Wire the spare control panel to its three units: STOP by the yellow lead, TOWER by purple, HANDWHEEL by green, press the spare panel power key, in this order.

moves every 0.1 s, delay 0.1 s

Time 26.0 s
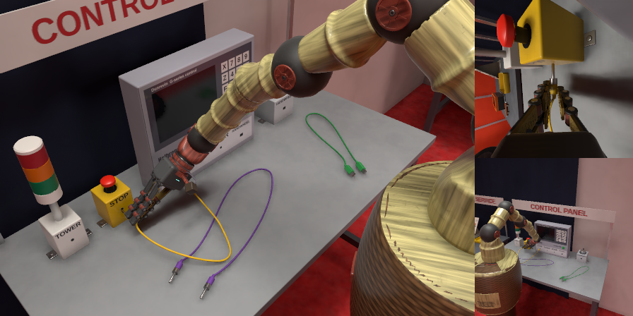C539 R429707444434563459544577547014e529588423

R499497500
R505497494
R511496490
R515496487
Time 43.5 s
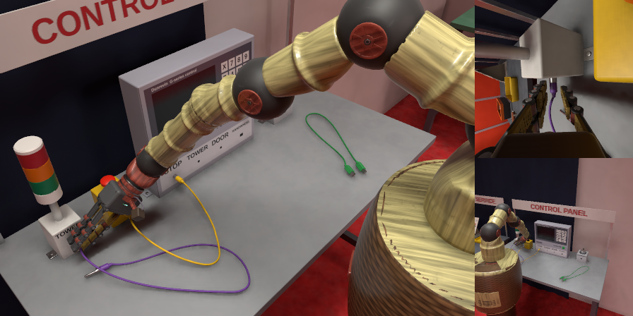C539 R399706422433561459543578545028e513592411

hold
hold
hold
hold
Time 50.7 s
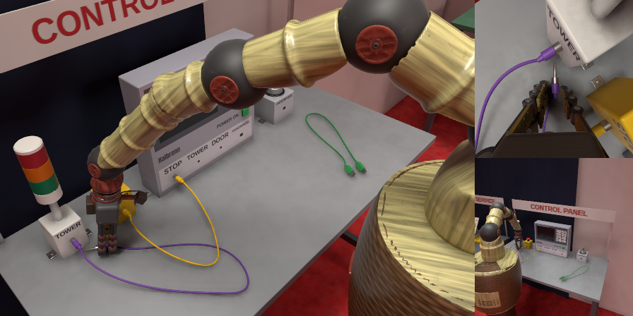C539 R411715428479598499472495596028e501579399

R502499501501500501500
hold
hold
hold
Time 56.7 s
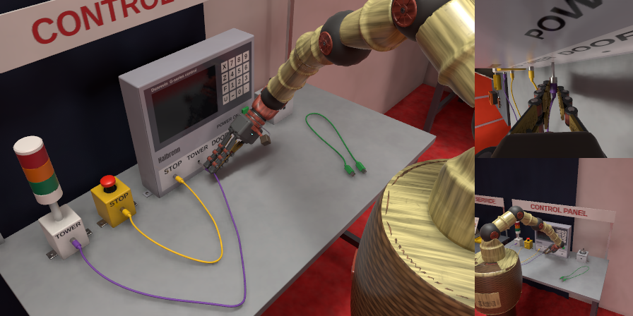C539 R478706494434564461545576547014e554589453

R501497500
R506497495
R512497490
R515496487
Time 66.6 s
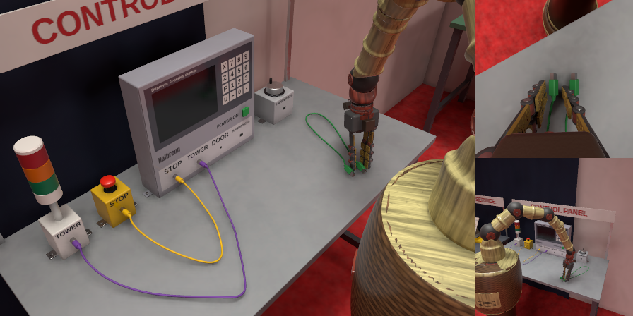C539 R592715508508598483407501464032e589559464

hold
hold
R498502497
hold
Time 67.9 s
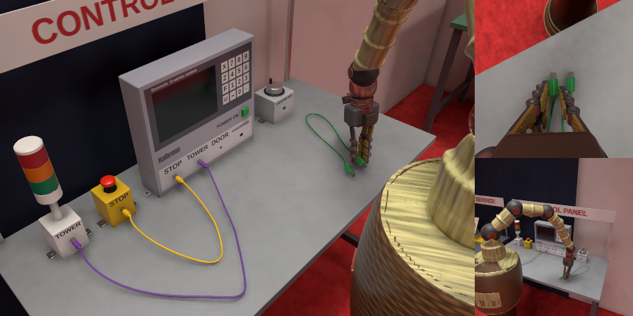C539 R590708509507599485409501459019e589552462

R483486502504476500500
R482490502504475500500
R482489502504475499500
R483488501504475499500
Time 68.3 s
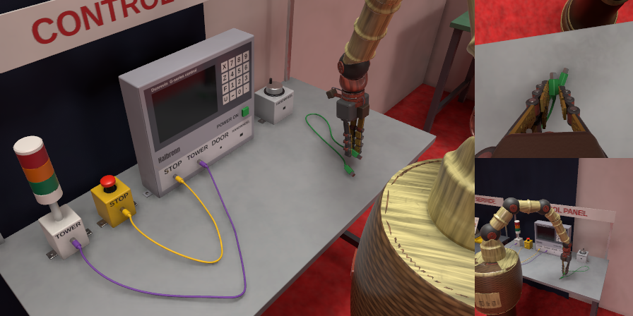C539 R583702510511599493428503430019e583545458

R483488501504476498500
R483489501504476498500
R483489501504475497500
R483489501503475496500
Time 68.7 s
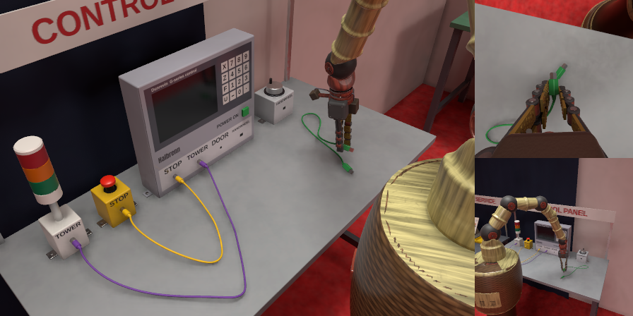C539 R575698511515599504459510409019e576540454

R482490501503475495500
R483491501503476494500
R483491501503476494500
R483492501502476494500
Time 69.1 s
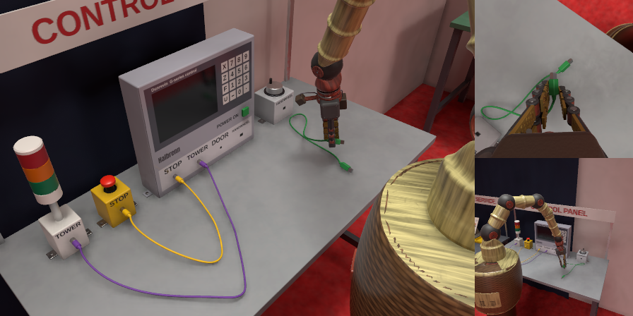C539 R567694512519597515497516401019e570537449

R483492501502476493500
R483494501502476492500
R482495502502476491500
R482496501502477491500
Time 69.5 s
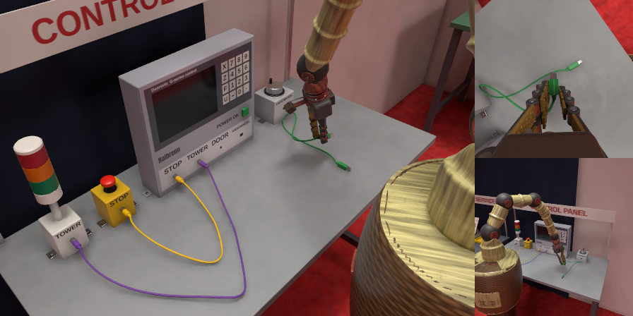C539 R561692513521595524530517406019e564537445

R482497501502477490500
R483498501501477489500
R483498501501477489500
R483500500501477489500
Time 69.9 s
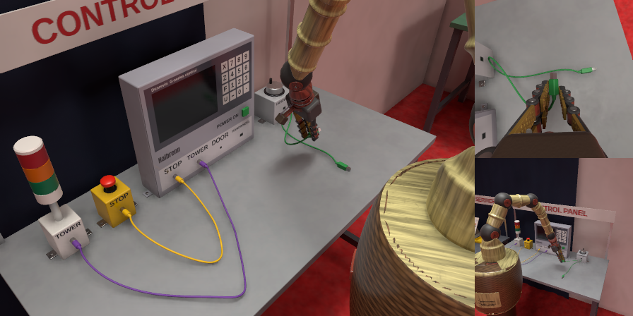C539 R551691515526590535567510426019e557539441

R483501501501478488500
R483501501501479487500
R482502500500478487500
R482503501500479486500
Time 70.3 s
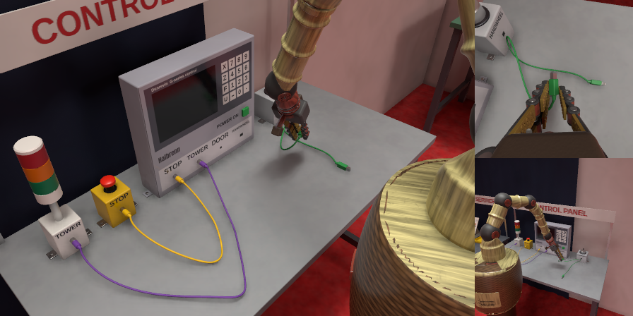C539 R544692516529585545588495453019e551543439

R484504501500480485500
R483505501500480485500
R482506501500480485500
R483507500500480484500
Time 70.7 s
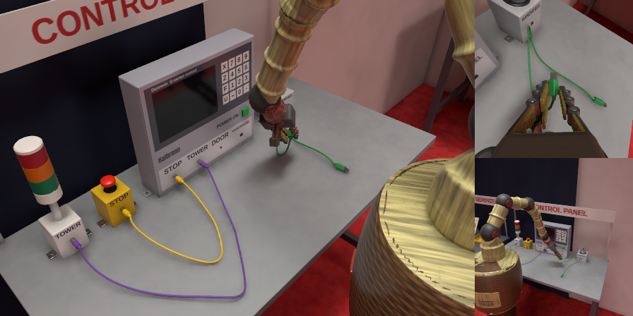C539 R536694517532579553595474482019e544549437

R483507500500481483500
R483506501499481483500
R482506501499482483500
R483507501499483482500
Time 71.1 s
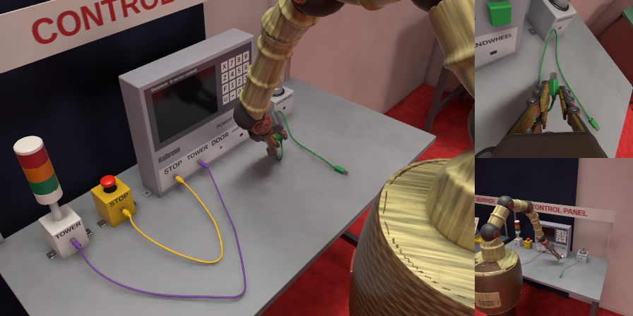C539 R528698518534571561586450510019e536557437

R483507501499483481500
R483507500499483481500
R482507501499484481500
R479508505499486483500
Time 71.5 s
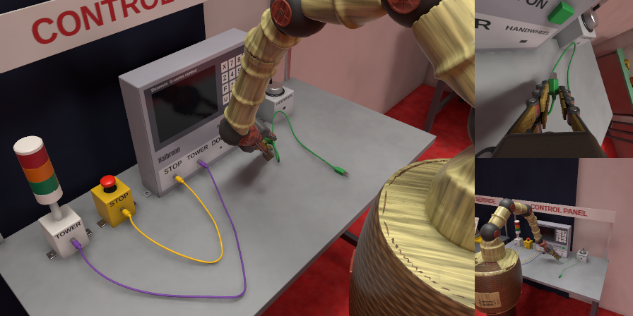C539 R520702520537563569563429532019e528566435

R477509511499489486500
R479509513499493492500
R484507512
R492502507
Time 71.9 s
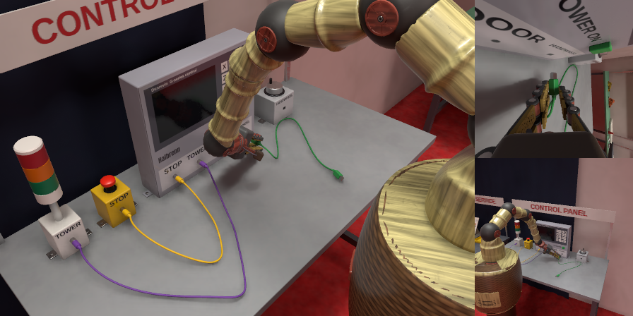C539 R510707524538557573540419542019e522578435

hold
hold
R501497498
hold
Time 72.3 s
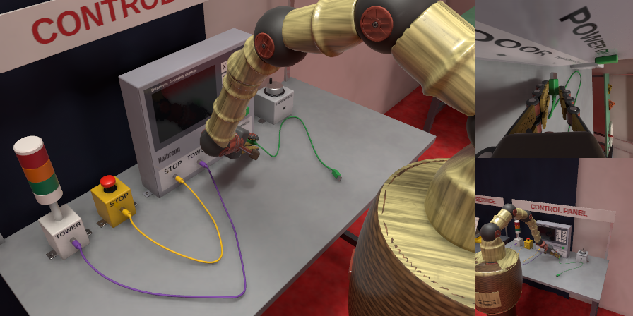C539 R508708526537557573540419542019e522579436

hold
hold
hold
hold
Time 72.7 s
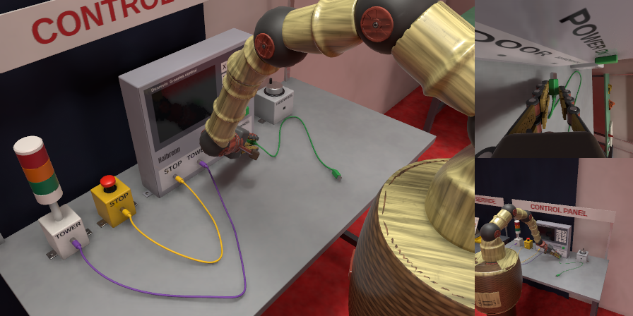C539 R508708526537557573540419542019e522580436

hold
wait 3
R497496502500500498500
R493495505
R492495506
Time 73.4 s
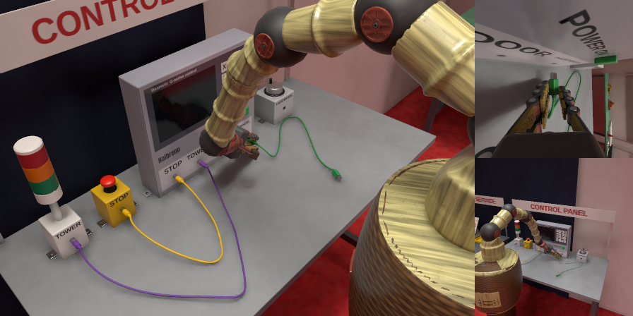C539 R508708526538557573540419542019e521580436

R494497504
R495497503
R496498503501499499500
R498498502
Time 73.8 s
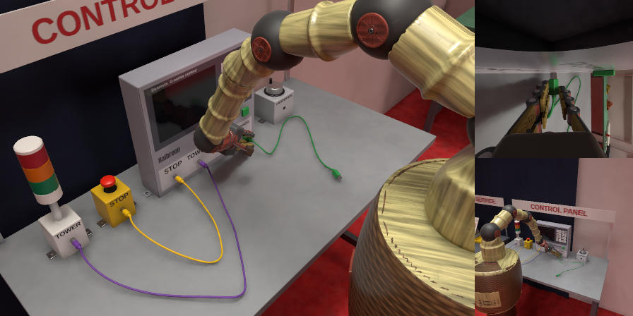C539 R504707530539556573539418542019e521582436

hold
R499498500500500501500
hold
R499498501
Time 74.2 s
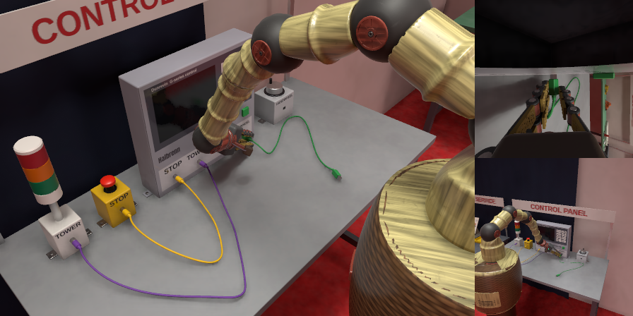C539 R504707530539555574538418542019e520583436

R496498503
R494498506
R492498507
R491498508
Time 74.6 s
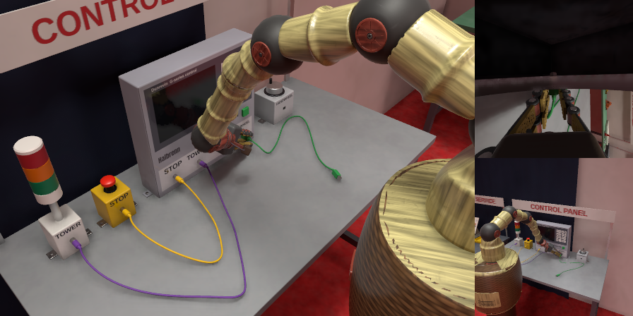C539 R503707531540555573538418542019e520584436

R492497507
hold
R494497505500498501500
hold
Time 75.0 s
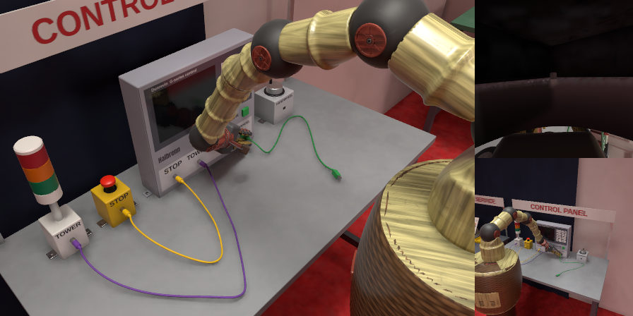C539 R502707532540555573538417542019e520586437

hold
R498497501
R502497497500498501514
R502497496
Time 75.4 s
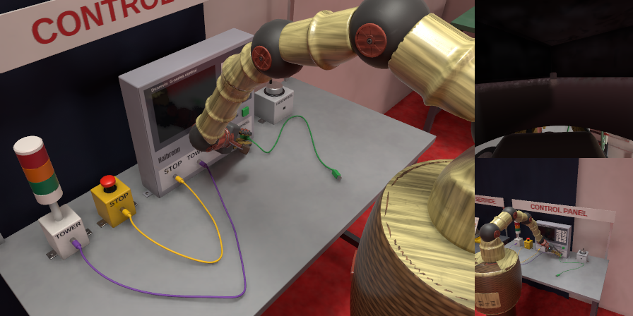C539 R502707532540555573538417542019e520586437

R502497496
hold
hold
hold
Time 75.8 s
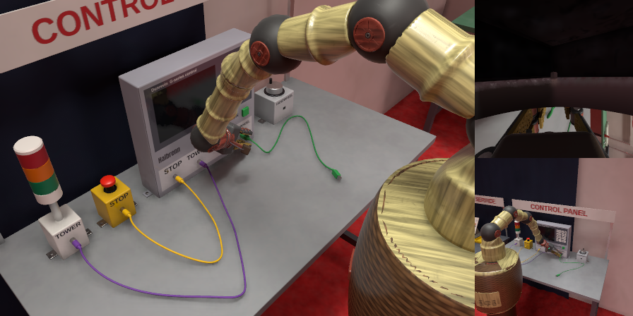C539 R502707531539556574538418542031e520583436

hold
hold
hold
hold
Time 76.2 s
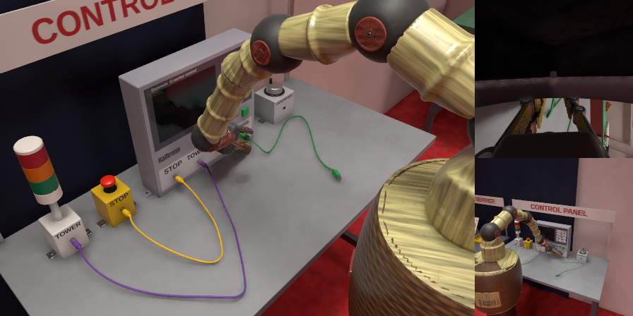C539 R502707531539556574538418543033e520583436

R500492489500501501500
R500486480501502503505
R505482478501507510500
R513483481501513517500
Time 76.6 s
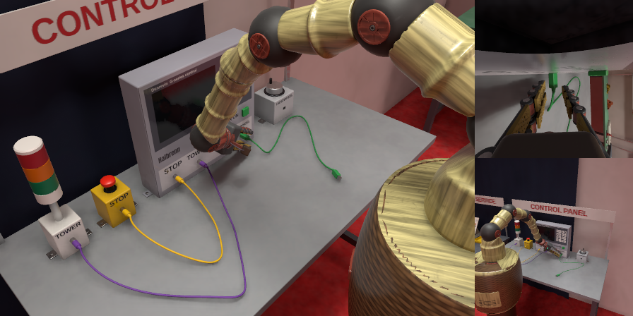C539 R502704526538557573542419541033e520579435

R518485488501518521500
R521488492500521522500
R522489494500523522500
R522489494501523522500
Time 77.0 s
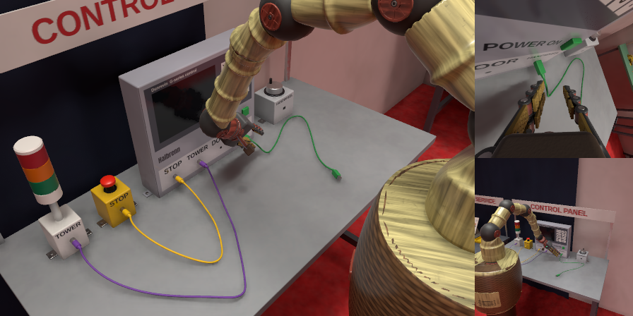C539 R510698521537567564574437524038e524566434

R521488493501524521500
R522487493500525520500
R522488493500525518500
R522490493500526517500
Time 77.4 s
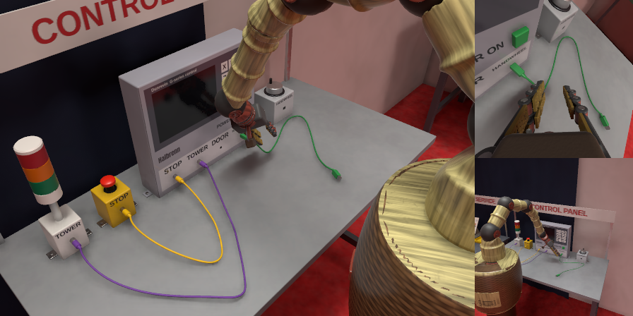C539 R519694518535578552593463492038e532555436

R522491493500527517500
R521491494500527516500
R522492493500528514500
R522493493500528513500
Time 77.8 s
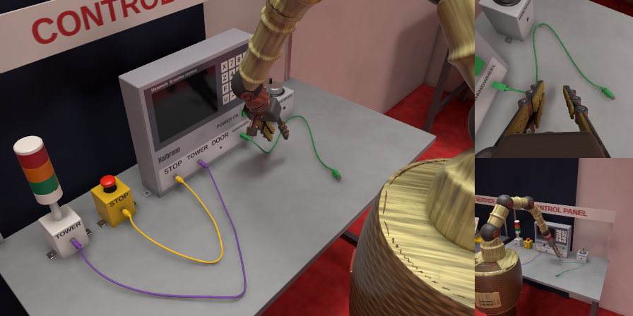C539 R528691515533586539588487454038e540547438

R522494493499528512500
R523496492499529511500
R522496493499530510500
R522498493499530509500
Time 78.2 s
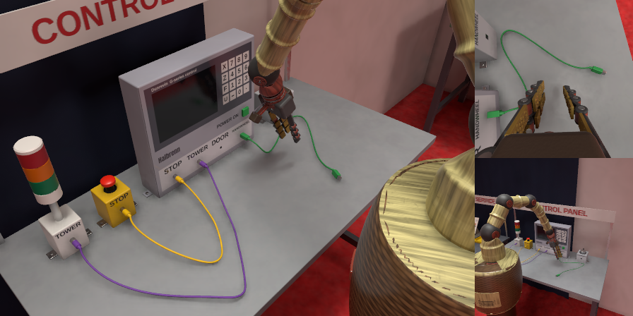C539 R536690513531591526566499425038e548542441

R522499493499530508500
R523500492498530507500
R522501492498530505500
R522502492498530504500
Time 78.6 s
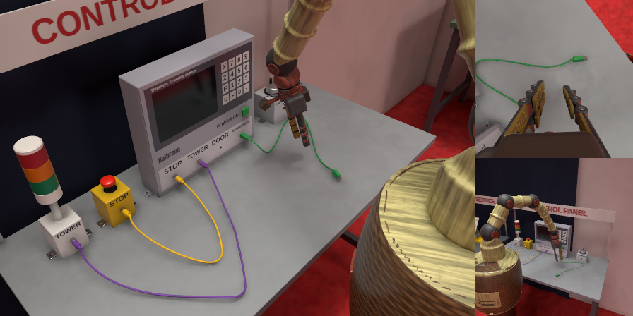C539 R547690510528596509519504402038e555541445

R522503492498530503500
R522504493498531502500
R522505493497531500500
R523505493497530499500
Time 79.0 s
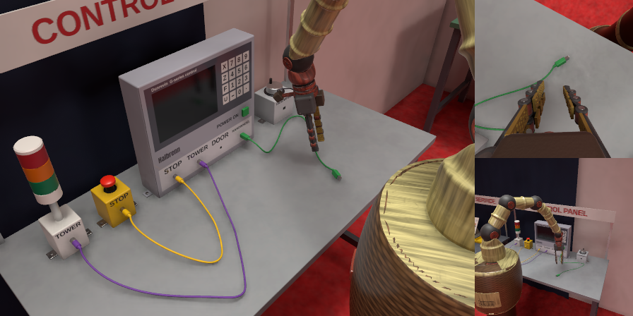C539 R556692506525597494472501404038e562543449

R523505492497530498500
R523504492497530497500
R522505492497529496500
R520504493497527495500
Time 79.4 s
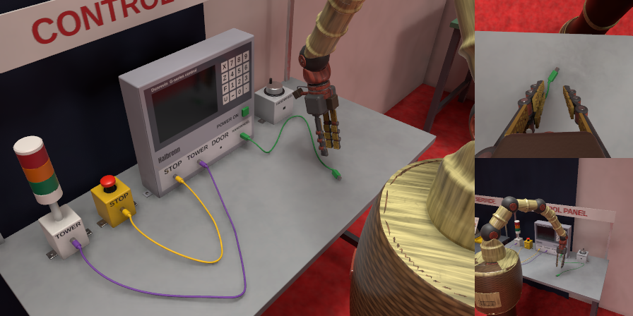C539 R566695504521595478432498427038e568547454

R516503494497521496500
R511502495498515497500
R506500497
R502499498500502499500
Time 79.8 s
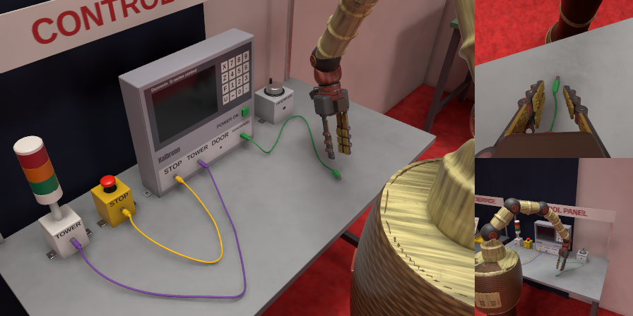C539 R572697502518593469414500449038e573552458

hold
hold
R501487499
R501477499
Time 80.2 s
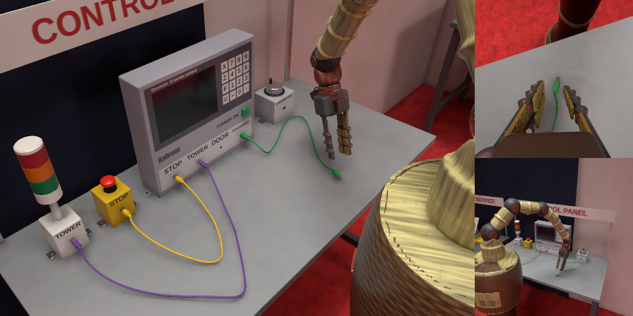C539 R572697501519593468414500450038e573552458

R501474499
R501478498
R501486499
hold
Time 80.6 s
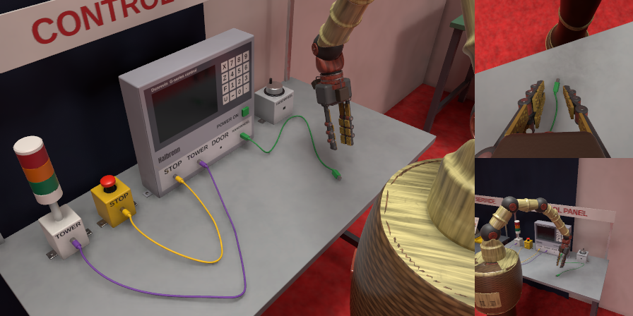C539 R572688501519593469414500450038e574544456

hold
hold
hold
B498497500
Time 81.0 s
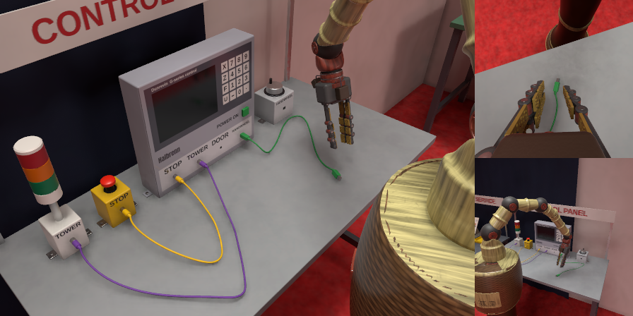C539 R572687502519593468414500450038e574544456

B494492500
B489486500
B485481500
B482476500
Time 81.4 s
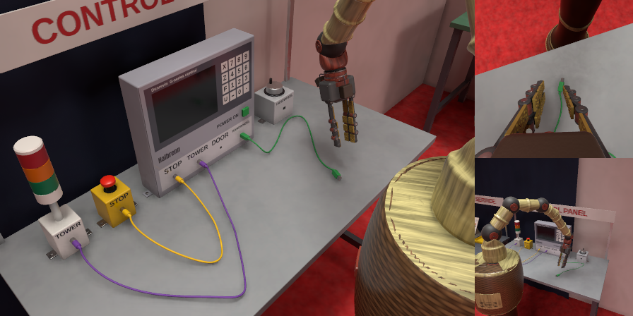C539 R576687504519593469414501450038e578544458

B479472500
R499498498 B476469500
B475467500
B474466500
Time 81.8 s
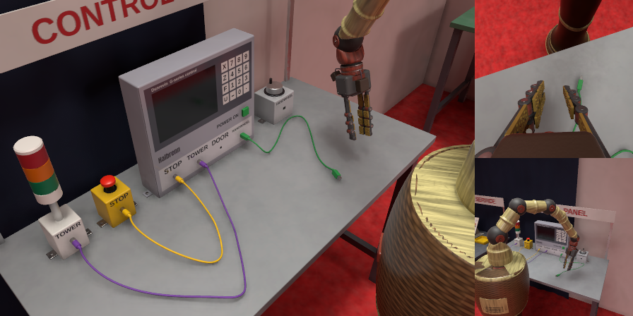C539 R590687513519593468414500450038e590544466

B473466500
B474466500
B476468500
B478471500
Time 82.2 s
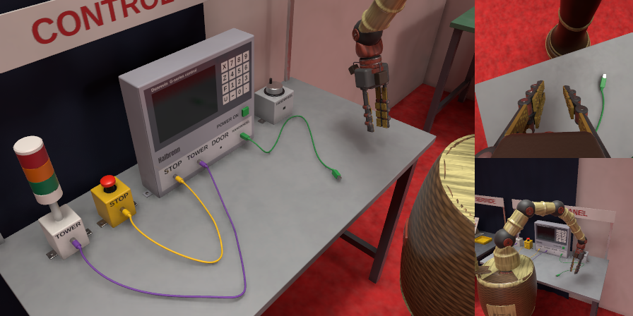C539 R606687524519593468414500450038e606544476

B480475500
B484479500
B488484500
B492490500
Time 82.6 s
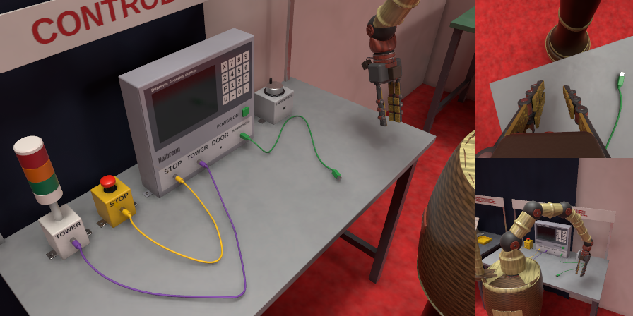C539 R615687530519593468414500450038e617544484

B497495500
hold
hold
hold
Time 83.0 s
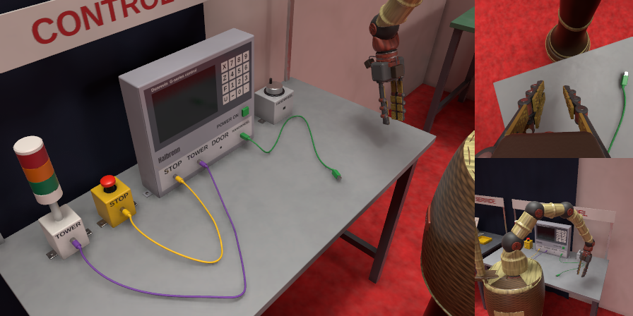C539 R618687532519593468414500450038e620544486

hold
R502498499
B503504500
B510512500
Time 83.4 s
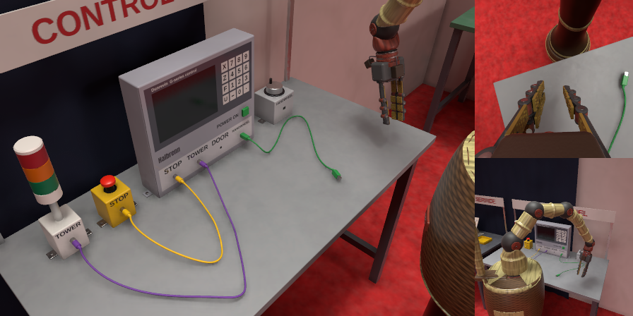C539 R618687532519593468414500450038e620544486

B518522500
B524531499
B529537499
B534542500
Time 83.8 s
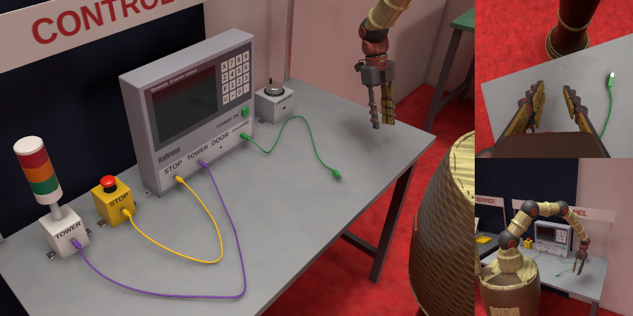C539 R606687525519593468414500450038e610543480

B536545500
B536545499
B534543499
B531539500
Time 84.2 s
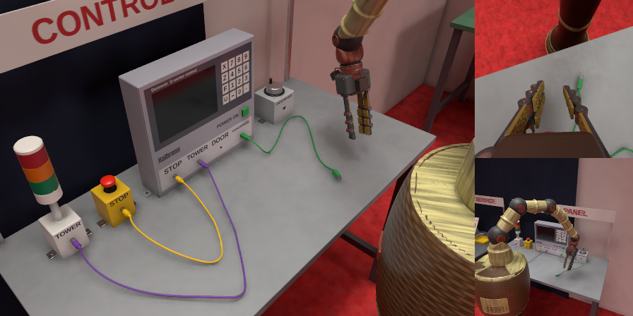C539 R585687511519593468413500450038e590544467

B527532500
B520525500
B513516500
B506507500
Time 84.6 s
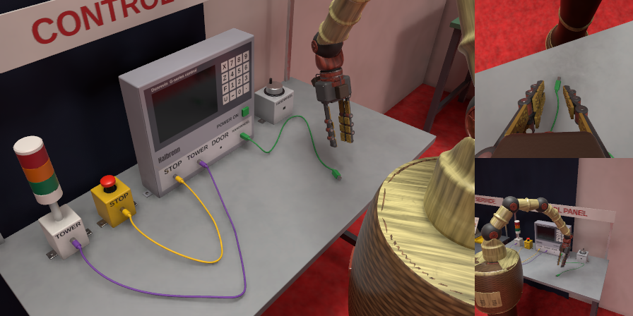C539 R572687503519593468413501450038e575544458

hold
hold
hold
hold
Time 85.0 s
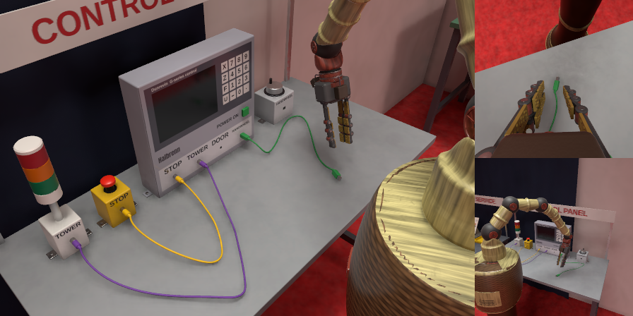C539 R571687503518593468413500450038e573544456

hold
hold
hold
hold
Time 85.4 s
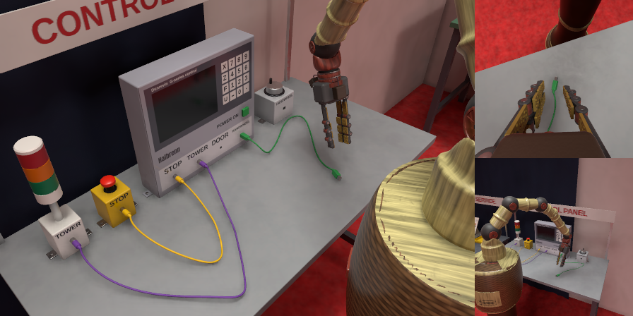C539 R570687502519593468414500450038e573544456

hold
R500508498
R500519497499499499500
R500527496
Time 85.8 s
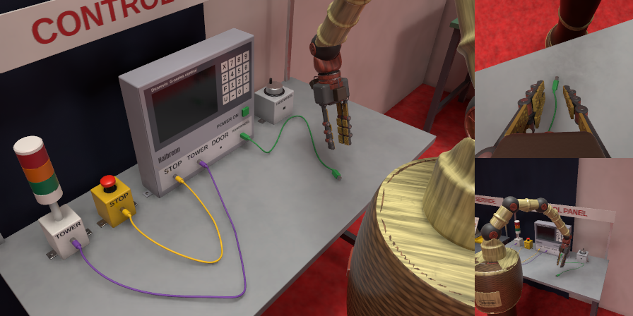C539 R571690502519593468414500450038e573545457

R500531497499499499500
R500532496499499500500
R501530495499499500500
R501524497
